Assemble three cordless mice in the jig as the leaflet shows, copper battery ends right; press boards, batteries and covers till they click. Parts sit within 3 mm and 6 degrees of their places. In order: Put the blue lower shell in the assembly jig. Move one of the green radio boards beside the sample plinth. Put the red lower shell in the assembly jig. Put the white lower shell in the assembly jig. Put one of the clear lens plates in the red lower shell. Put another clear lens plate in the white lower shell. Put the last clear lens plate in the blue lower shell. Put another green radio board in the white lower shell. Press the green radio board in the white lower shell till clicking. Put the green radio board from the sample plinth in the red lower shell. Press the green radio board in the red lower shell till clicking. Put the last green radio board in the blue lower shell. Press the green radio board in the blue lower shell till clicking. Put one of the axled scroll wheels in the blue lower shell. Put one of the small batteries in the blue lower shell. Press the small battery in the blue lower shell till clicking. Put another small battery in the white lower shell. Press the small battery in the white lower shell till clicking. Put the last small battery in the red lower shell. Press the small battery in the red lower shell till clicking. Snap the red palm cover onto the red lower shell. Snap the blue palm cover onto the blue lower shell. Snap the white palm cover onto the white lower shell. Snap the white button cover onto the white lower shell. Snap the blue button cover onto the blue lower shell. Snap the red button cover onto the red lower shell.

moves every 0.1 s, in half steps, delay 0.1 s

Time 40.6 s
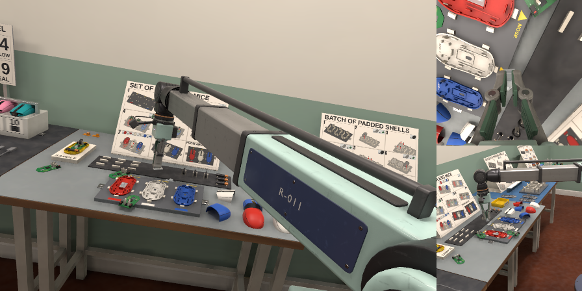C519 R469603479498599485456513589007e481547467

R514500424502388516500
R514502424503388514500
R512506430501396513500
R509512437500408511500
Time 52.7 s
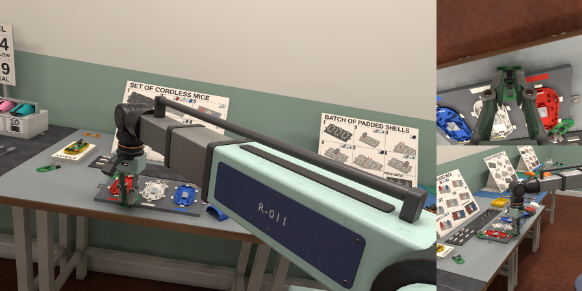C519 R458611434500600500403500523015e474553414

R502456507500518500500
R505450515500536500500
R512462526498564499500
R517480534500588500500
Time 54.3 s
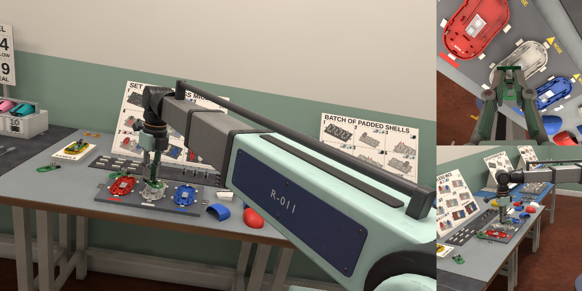C519 R469603459500600500579500561015e482546437

R519504541500608500500
R516508536500596500500
R512510526500570500500
R507512515500542500500
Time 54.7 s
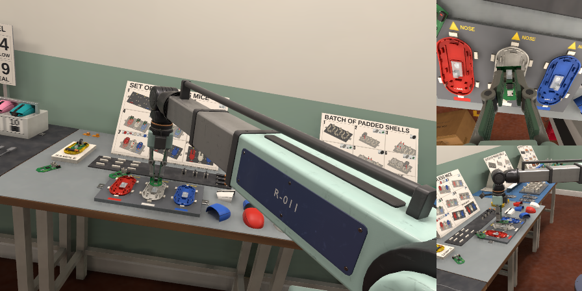C519 R472604465500600500600500507015e484547444

R503508508500520500500
hold
hold
hold
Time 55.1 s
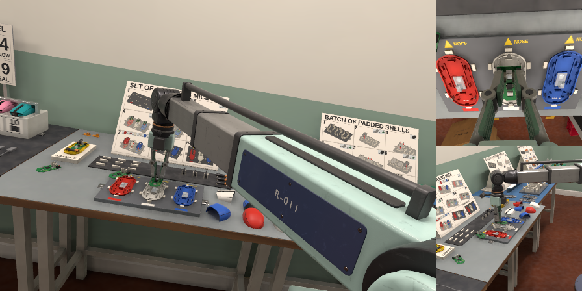C519 R472605466500600500600500498015e485548445

R501508503
R501516503
R501522503
R499522502
R500520500
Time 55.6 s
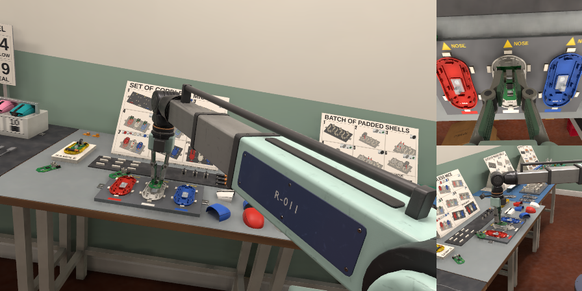C519 R472607467500600500600500498015e485550445

R500516500
R500510500
R500504500500500500510
R500502500500500500505
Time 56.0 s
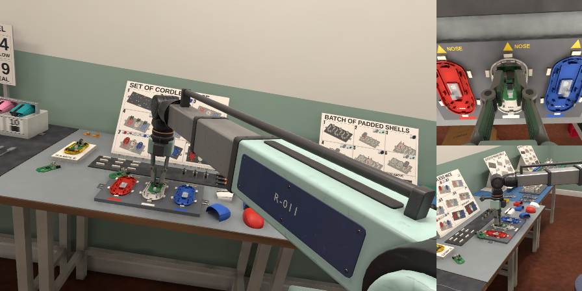C519 R472610467500600500600500498015e485552445

R500500500
hold
hold
hold
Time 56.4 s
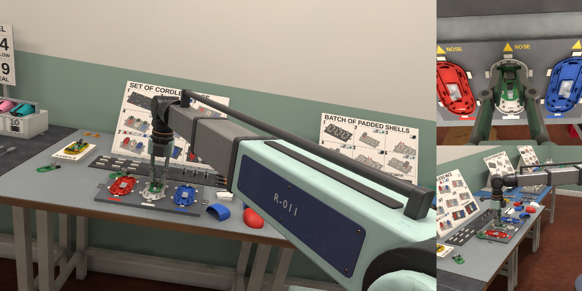C519 R472610467500600500600500498020e485552445

hold
R500496496
R500494494
R499494485
R500498478
R500502478
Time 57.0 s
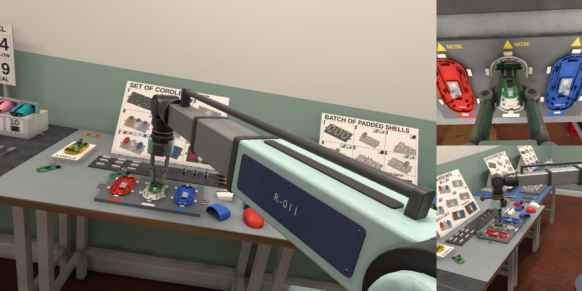C519 R472609465500600500600500498020e485551443

R499506485
R500510494
R499516497
R500520500
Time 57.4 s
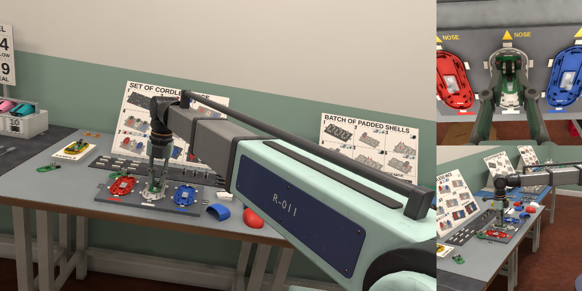C519 R472610463500600500600500498020e485553441

R500520500
R500518500
R500520500
R500522500
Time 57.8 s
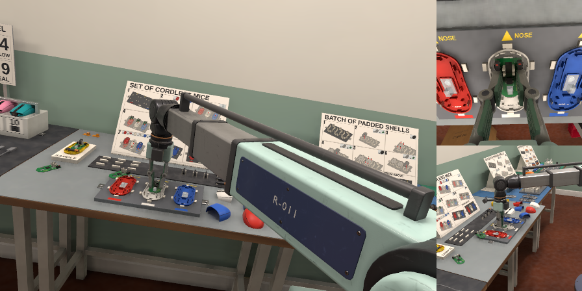C519 R472612462500600500600500498020e485554441

R500518500
R500508500
R500500500
R500498500
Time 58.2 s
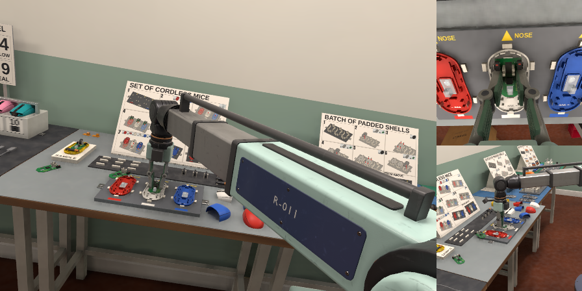C519 R472612462500600500600500498020e485554441

hold
hold
R500486500
R499472502
R493454502500502500500
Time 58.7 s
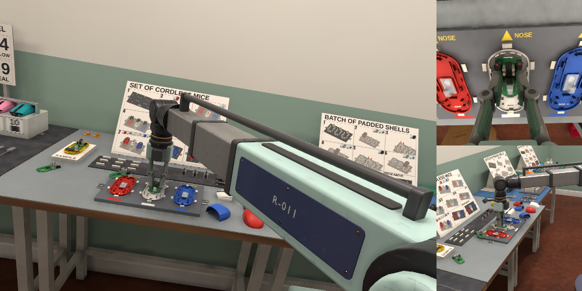C519 R472612462500600500600500498020e485554441

R483450504500504500507
R452462507500508500500
R420480514500514500500
R387494521500520500500
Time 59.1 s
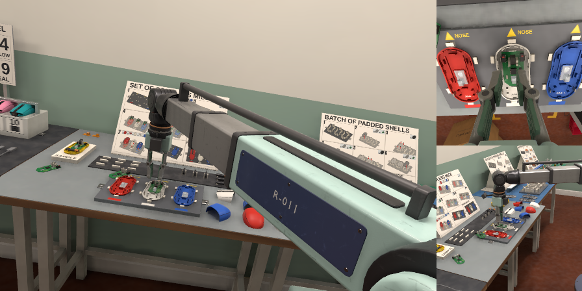C519 R468604463500600500600500495027e479546442

R369500525500524500500
R359500528500526500500
R355500526500526500500
R354500528500526500500
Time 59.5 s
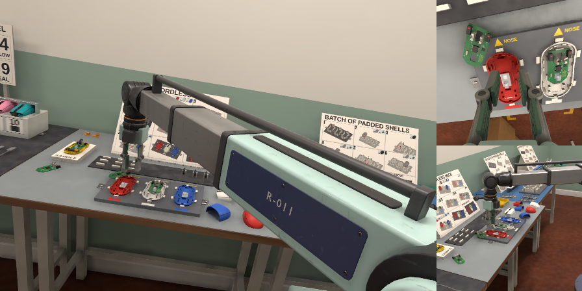C519 R445603468500600500598500480027e457546449

R355500526500526500500
R355500526500526500500
R355500526499526502500
R355500526501526503500
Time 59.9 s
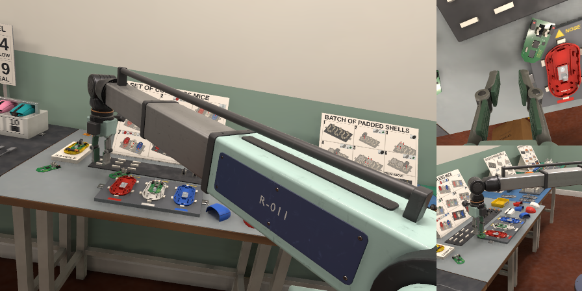C519 R419603473501600500594499465027e432546455

R357502527501526503500
R366508526500524500500
R380514523500522500500
R413516516500516500500
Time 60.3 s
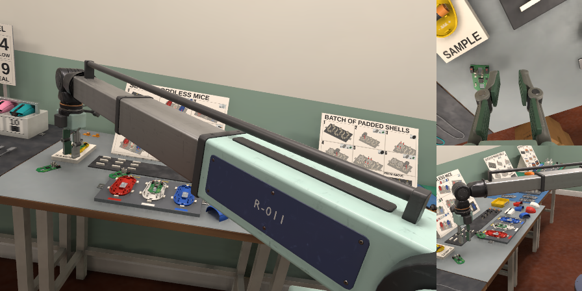C519 R395604477500600500587500451027e410547460

R447514510
R477508504
hold
R498500499
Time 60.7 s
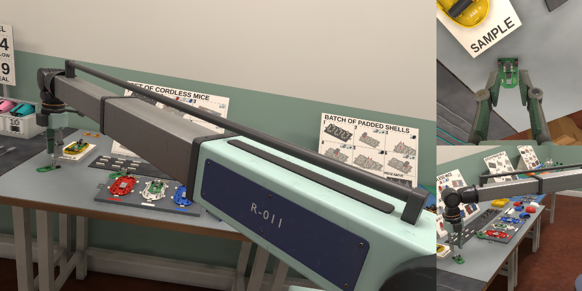C519 R385606479500600500584500446027e403549462

hold
R500500500500502500500
hold
hold
R500508500
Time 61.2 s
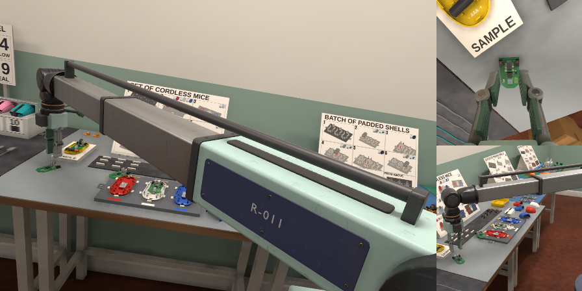C519 R385606479500600500584500446027e403549462

R500518500
R500530500
R500538500
R500538500
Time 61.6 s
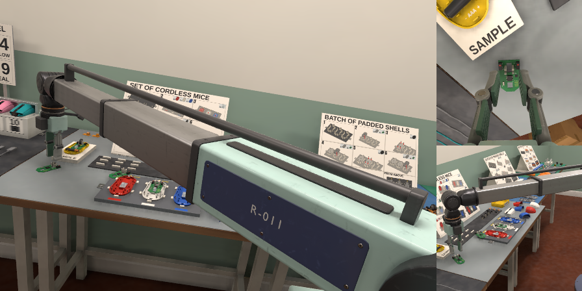C519 R385610479500600500584500446027e403553462

R500530500
R500518500
hold
hold
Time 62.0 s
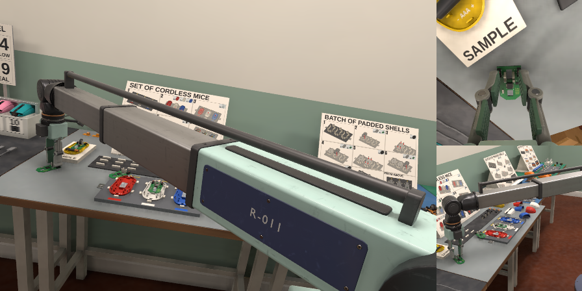C519 R385614479500600500584500446027e403556462

R500500500500500500479
hold
hold
hold
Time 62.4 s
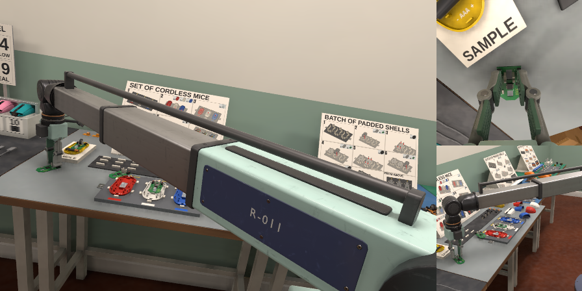C519 R385614479500600500584500446015e403556462

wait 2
R500498500
R501488498
R503474499
R519450496500496500500
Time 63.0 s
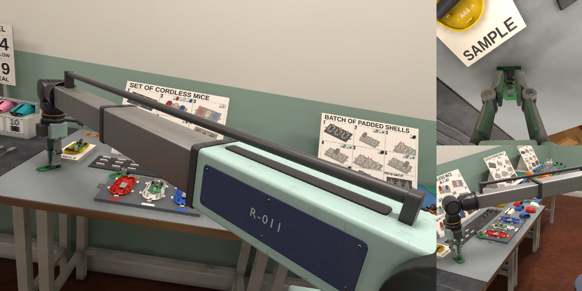C519 R385613479500600500584500446015e403555462

R539434493500490500500
R574442485500480500500
R602464479500474500500
R625486475500468500500
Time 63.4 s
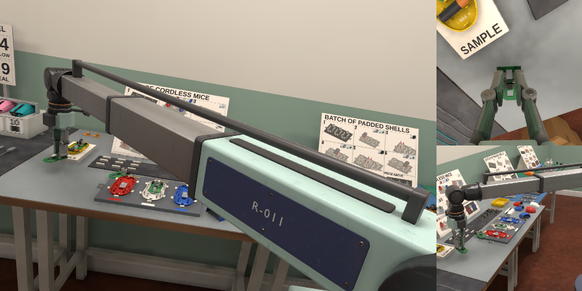C519 R396603477500600500589500454015e413546459

R634496474500466500500
R638500475500466500500
R637500473500466500500
R638500475500466500500
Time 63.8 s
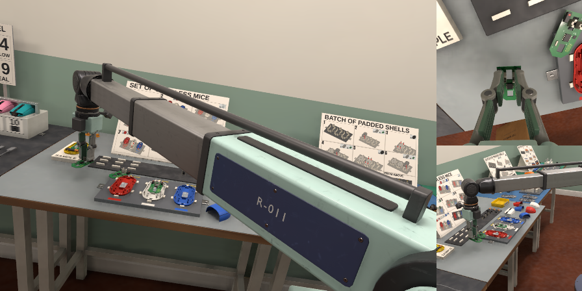C519 R420603472500600500596501473015e436546453

R636500475498466499500
R627504476499468497500
R611508478501472498500
R577512484501480498500
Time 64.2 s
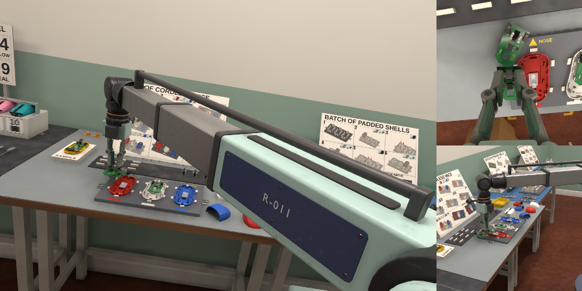C519 R442603468500600500600500493015e457546448

R548512493500488500500
R520508497
hold
hold
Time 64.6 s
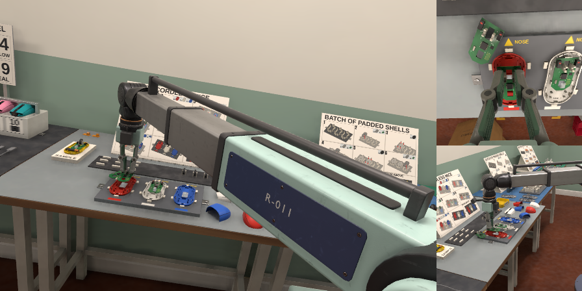C519 R449605467500600500600500498015e463547447

hold
R499508502
R497516501500502500500
R497524501
R500524500
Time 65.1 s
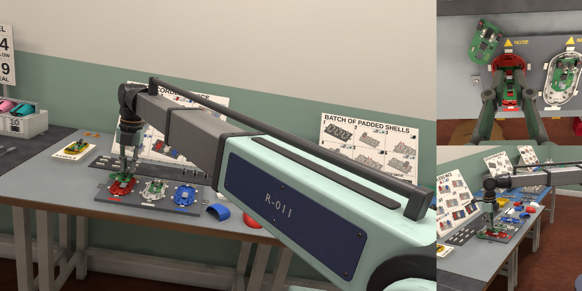C519 R448606467500600500600500498015e463549447

R500522500
R500516500
R500510500
R500504500500500500510
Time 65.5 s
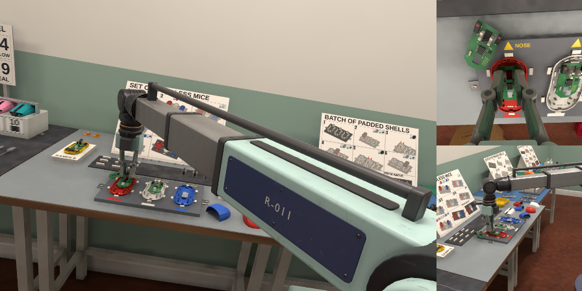C519 R448610467500600500600500497015e463552447

R500502500500500500505
hold
R500500500
hold
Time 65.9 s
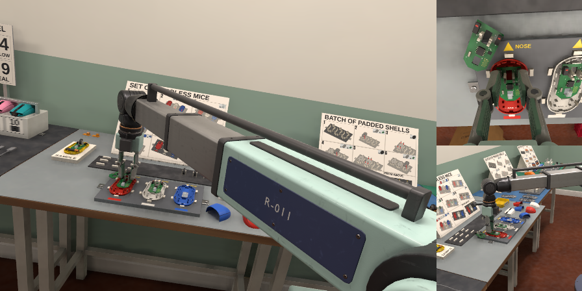C519 R448610467500600500600500497020e463552447

hold
hold
R499498497
R500494494
R500494483
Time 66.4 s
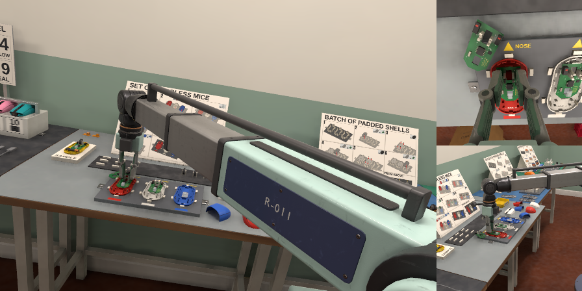C519 R448610467500600500600500497020e463552446

R500496477
R500502478
R499506485
R500512494
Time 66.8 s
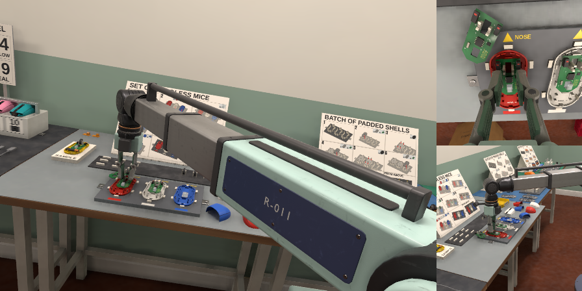C519 R448609463500600500600500497020e463552443

R499516497
R500518500
R500518500
R500518500
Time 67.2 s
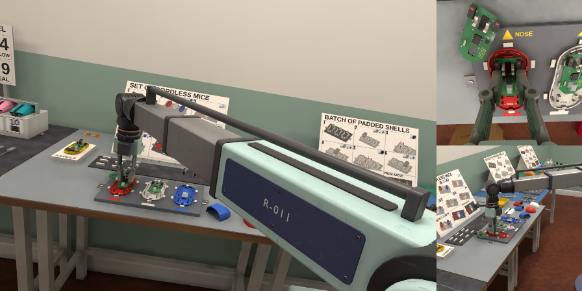C519 R448612463500600500600500497020e463554443

R500520500
R500520500
hold
R500508500
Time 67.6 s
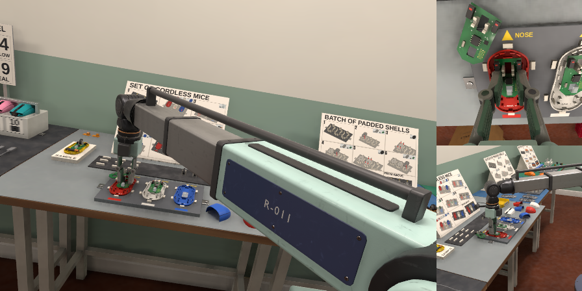C519 R448612463500600500600500497020e463554443

R498500499
R500498500
hold
hold
R500488500
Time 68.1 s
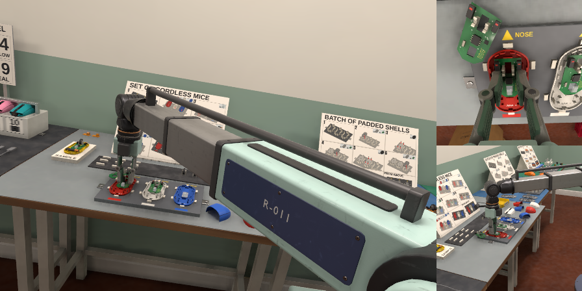C519 R448612463500600500600500497020e463554443

R499474502
R498454506500504500500
R495444513500512500507
R486454536500532500500
